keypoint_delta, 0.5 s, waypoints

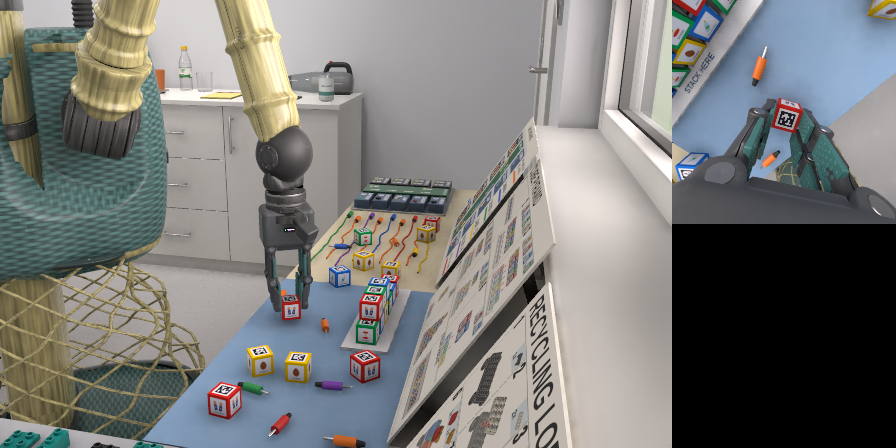R -77 426 996, 1 100 -1, -97 0 -23, 29. Base. Camera 1168, 0 29 96, 100 0 0

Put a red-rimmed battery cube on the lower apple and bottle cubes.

R625429531492500483506500518 B500500500
